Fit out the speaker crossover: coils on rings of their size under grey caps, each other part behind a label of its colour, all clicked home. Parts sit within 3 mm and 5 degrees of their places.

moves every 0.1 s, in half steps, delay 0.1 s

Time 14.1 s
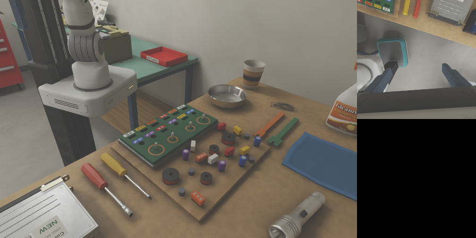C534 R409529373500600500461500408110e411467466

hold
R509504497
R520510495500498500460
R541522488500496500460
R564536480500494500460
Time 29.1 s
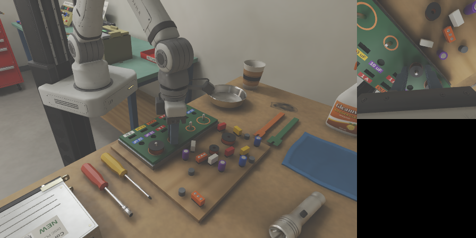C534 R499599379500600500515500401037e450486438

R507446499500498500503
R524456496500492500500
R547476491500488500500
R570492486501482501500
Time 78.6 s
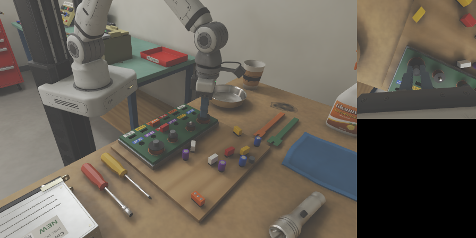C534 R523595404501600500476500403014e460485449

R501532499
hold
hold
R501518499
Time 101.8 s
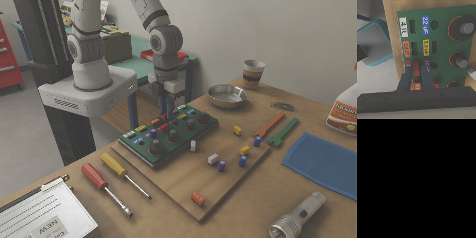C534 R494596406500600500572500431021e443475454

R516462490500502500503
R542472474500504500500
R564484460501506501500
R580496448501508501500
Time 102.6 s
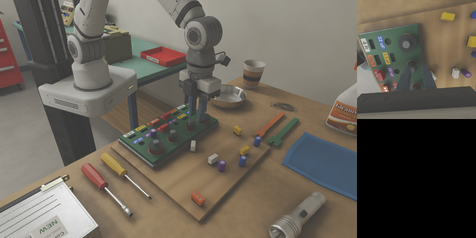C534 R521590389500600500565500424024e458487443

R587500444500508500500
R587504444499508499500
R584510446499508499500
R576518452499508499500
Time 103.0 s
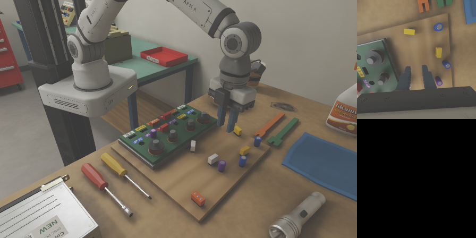C534 R540591377499600500560501420024e472503433

R562526460499506499500
R537528475499504499500
R517524489
R506512497
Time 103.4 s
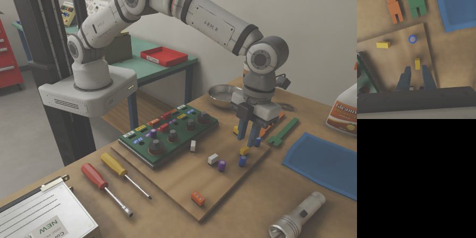C534 R549597371499600500558500418024e479516428

hold
hold
hold
R497514500
R497528500
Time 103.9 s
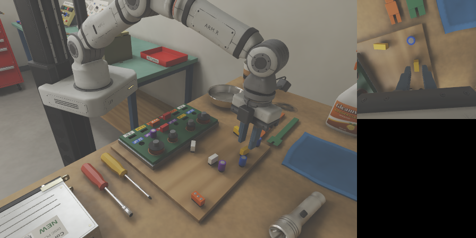C534 R549598371500600500558500418024e479516428

R499530499
R500524500
R499516501
R499508501
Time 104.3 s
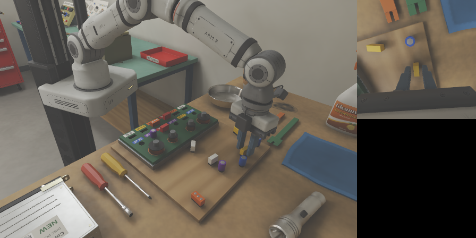C534 R548604371500600500558500418024e479518428

hold
hold
R500498500500500500476
hold
hold
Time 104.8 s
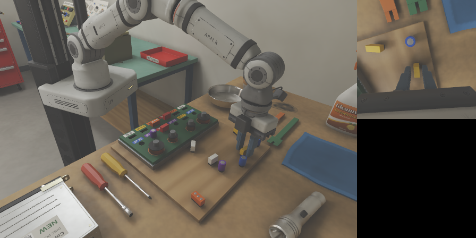C534 R548604371500600500558500418019e480518428

hold
hold
hold
R500492500
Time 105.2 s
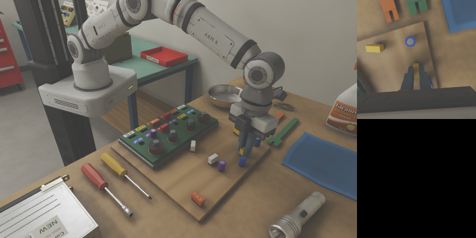C534 R548604371500600500558500418011e480518428

R499480501
R487462510
R471448525500496500500
R454446542500494500500
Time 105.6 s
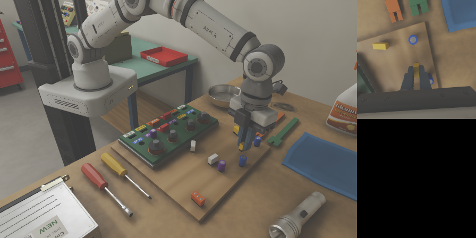C534 R546597373500600500559500419011e476511430

R440460555500492500500
R430476562501490501500
R425488566501490501500
R427496568501490501500
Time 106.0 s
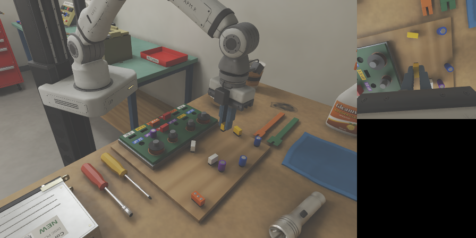C534 R534591384500600500563500423011e468497437

R427498568500490500500
R427500565500490500500
R428500564501490501500
R437504555501492501500
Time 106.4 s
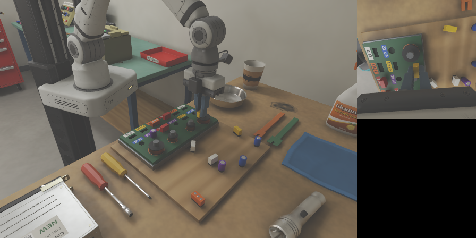C534 R516591400500600500569499428011e454482450

R453510543501494501500
R470518526501496501500
R488522511
R497518503
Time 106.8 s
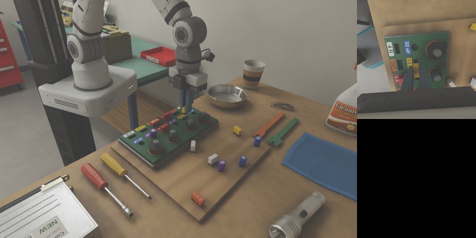C534 R509593407500600500572500430011e450479453

R500510500
hold
hold
hold
R501504499
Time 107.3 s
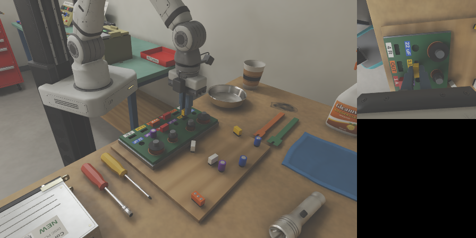C534 R509595407500600500572500430011e451479452

R501510499
R501512499
R501512499
R500512500
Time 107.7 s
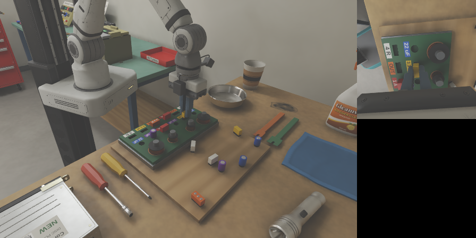C534 R509598407500600500572501430011e452480451

R501516499
R501520499
R501526499
R501530499
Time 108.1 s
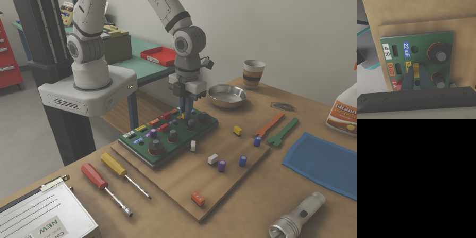C534 R509599407500600500572500430011e453481451

R501530499
R501530499
R501530499500500500500
hold
hold
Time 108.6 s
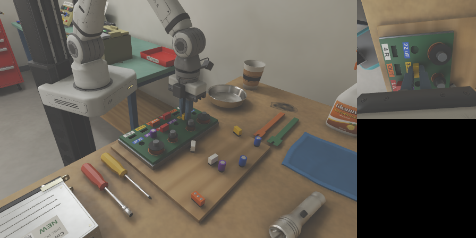C534 R509599407500600500572500430011e453481451

R500516500
R500504500
R500500500
R500498500500500500510
hold
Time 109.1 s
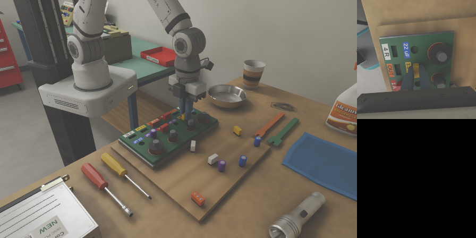C534 R509599407500600500572500430011e453481451

hold
hold
R500498500
R500484500
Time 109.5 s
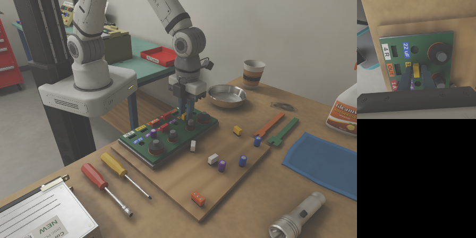C534 R509599407500600500572500430021e453480451

R501468499
R506458497
R517460492500500500508
R544470477
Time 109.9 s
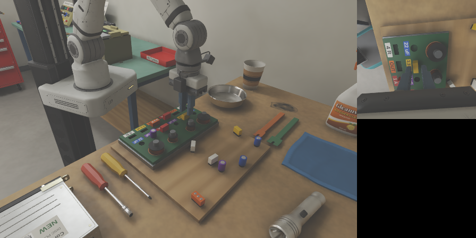C534 R510592406500600500572500430021e450479453

R573482463
R593492455
R598496452
R598498452
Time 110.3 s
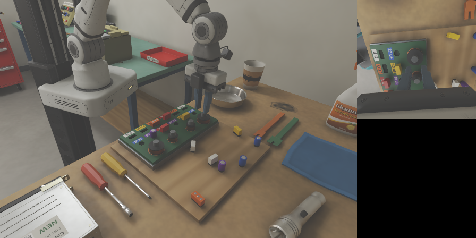C534 R526589398500600500572500430027e462488446

R597500451
R600506451
R598512452
R587522458
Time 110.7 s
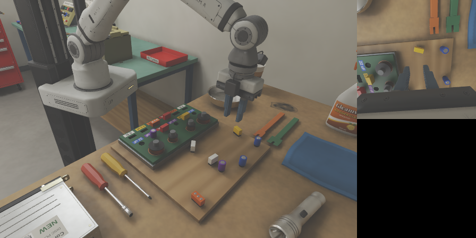C534 R548589387499600500572501430029e477505438

R571532465
R543532478
R519528490
R506514497
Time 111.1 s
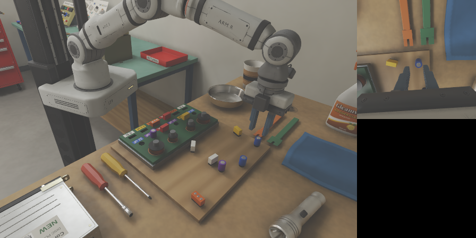C534 R560596381499600500572501430029e485520433

hold
hold
R497498500
R497500500
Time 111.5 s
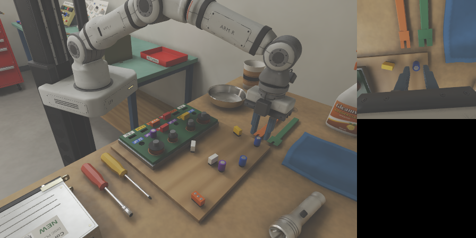C534 R561597381500600500572500430029e485520433

R497512500
R497524500
R499528499
R499522499
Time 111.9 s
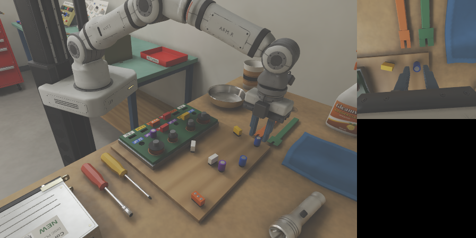C534 R560601381500600500572500430029e485521433

R500514500
R500506500
hold
R500500500500500500471
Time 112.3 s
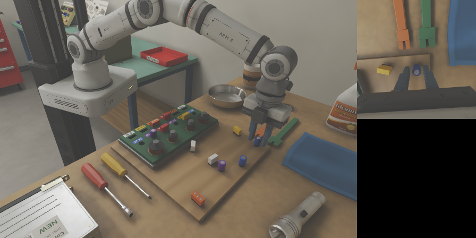C534 R560603381500600500572500430029e486522432

hold
hold
hold
hold
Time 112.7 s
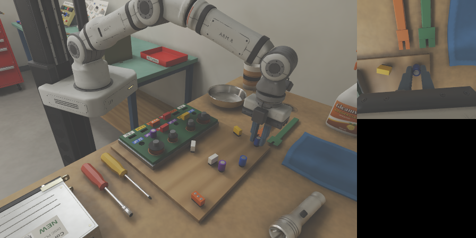C534 R560603381500600500572500430017e486522432

hold
R499498501
R497484500
R494466503
R481444512500502500500
